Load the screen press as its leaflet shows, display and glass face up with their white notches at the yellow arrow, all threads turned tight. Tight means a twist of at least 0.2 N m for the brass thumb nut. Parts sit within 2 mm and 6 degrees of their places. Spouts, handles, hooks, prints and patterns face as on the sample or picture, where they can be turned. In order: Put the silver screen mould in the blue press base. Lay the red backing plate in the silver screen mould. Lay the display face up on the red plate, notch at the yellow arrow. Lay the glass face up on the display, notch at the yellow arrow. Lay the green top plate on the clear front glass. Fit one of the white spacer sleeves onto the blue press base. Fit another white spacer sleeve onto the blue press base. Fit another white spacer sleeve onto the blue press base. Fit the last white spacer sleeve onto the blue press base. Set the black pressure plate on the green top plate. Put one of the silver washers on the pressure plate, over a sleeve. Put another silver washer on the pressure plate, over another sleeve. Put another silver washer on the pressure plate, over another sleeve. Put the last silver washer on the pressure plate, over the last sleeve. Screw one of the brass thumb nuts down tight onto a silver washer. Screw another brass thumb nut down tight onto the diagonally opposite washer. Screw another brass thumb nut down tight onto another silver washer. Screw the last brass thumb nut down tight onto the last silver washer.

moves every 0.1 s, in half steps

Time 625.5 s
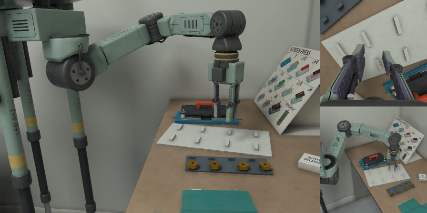C516 R544563424500600501424500565033e495502501

R461522393498456501500
R462522398498460501500e544494441
R463526399500466500500e553522439
R466528404500474500500e550528439
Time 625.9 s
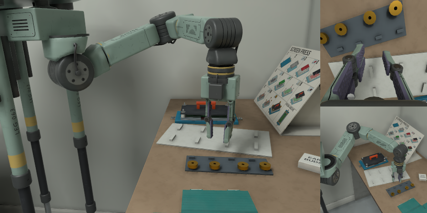C516 R536569401500600501409499542033e506502488

R471526418498486501500e538516442
R477522438497494499500
R485516460
R494510480
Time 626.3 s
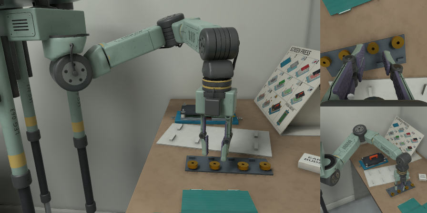C516 R532573389500600500407500538033e512504477

R497504492
hold
hold
hold
R500514500
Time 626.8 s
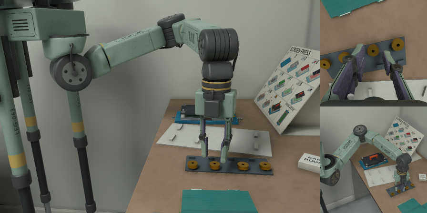C516 R531573389500600500407500538033e512505477

R500526500
R500528500
R501522502
R500514500
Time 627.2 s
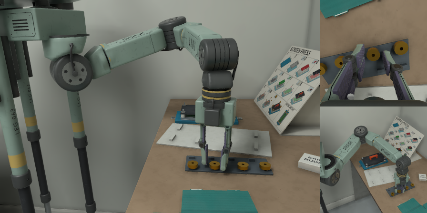C516 R532579389500600500407500538033e513507477

R500508500500500500485
R500504500
hold
hold
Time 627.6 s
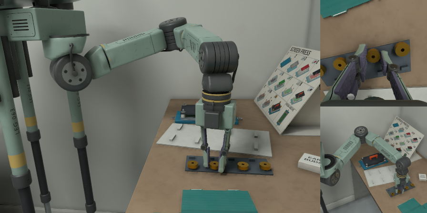C516 R532580389500600500407500538024e513507477

hold
hold
R500498500
R501490504500498500490
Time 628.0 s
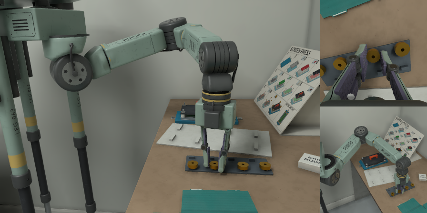C516 R532580389500600500407500538024e513507477

R500480514500494500500
R500470536500484500500
R500464560500472500500
R499464583501462502500
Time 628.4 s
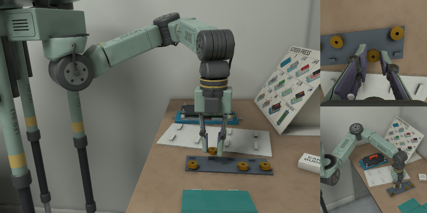C516 R532574396500600500403500526023e509503484

R498464600501456502500e439480581
R496468612501458502500
R496474612501464502500
R495476613501466502500
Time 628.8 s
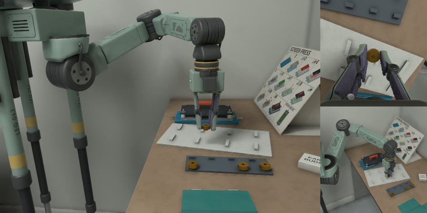C516 R531566422500600500400500493023e493499502

R493478614501468502500
R492482617502468499500e411498565
R490484616502468499500
R489488612501468502500
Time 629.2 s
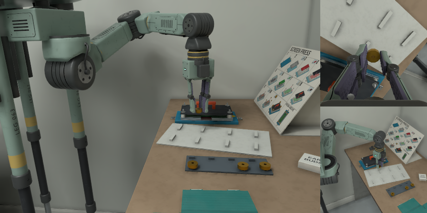C516 R529562448500600499405500468023e473498516

R489490612501466502500
R487492616501464502500
R485494612501466502500
R483500613502466499500e419510524
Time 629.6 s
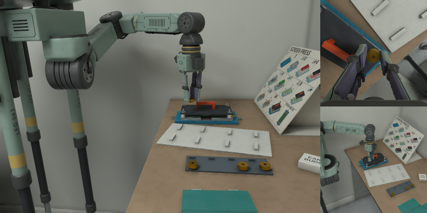C516 R525561473500600499417499445023e454498524

R484506611502466499500e426514519
R484514598501470502500e440514515
R488522581501476502500
R492526552503478501500
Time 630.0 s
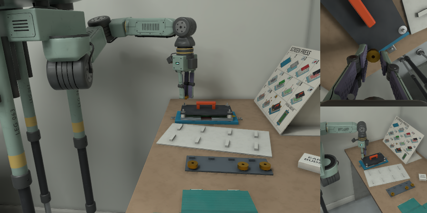C516 R522564493499600499431499428023e440502527

R495524525502482499500
hold
R500504500500498500500
hold
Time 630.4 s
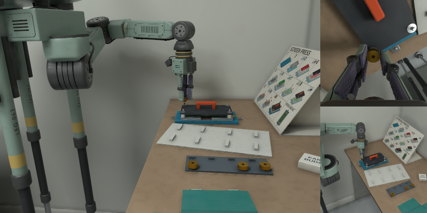C516 R522567494500600500435500424023e438502528

hold
R500500500
R500502500
R500506500
R500508500
R500508500
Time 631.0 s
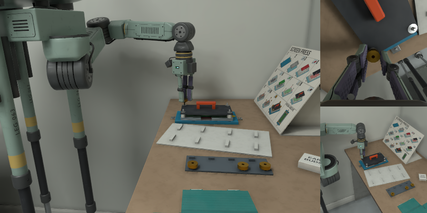C516 R522568494500600500435500424023e438503528

R500508500
R498508501
R498508501
R500508500
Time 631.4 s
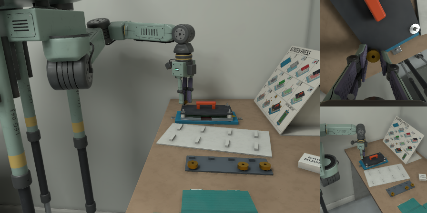C516 R522570494500600500435500424023e438504528

R500506500
hold
R500500500
hold
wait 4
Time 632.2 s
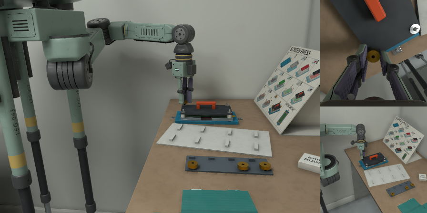C516 R522570494500600500435500424023e438504528

R500500500500524500500
R500500500500554500500
R500502500500580500500
R500502500500600500500
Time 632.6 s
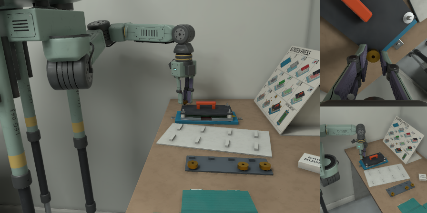C516 R522570495500600500412500452023e438506529

R501502502500608500500
R501502502498612501500e506536508
R500502500500610500500
R500502500500610500500
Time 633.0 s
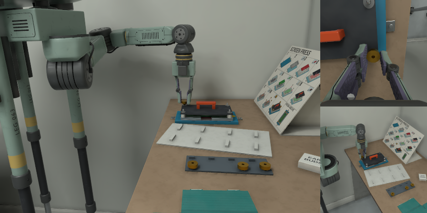C516 R522570495500600500405500532023e439513530

R502502499500608500500
R502502499500608500500
R502502499500612500500
R502502499498610501500e509530503
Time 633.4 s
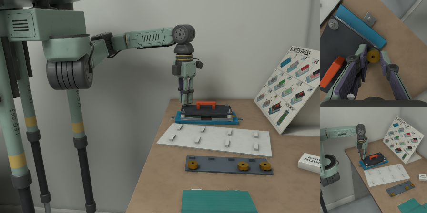C516 R522570495500600500459500591023e440518531

R502502499498610501500
R502502499500608500500
R502502499500610500500e500498500
R502502499500610500500e499486498
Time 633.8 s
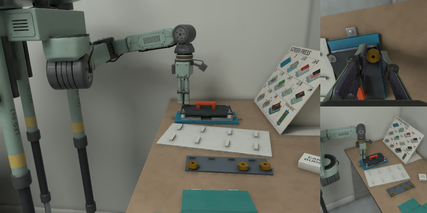C516 R522570495499600500539500592023e441521532

R501502497499612498500
R499502498498610501500
R499502498498610501500
R499502498500610500500e499488498
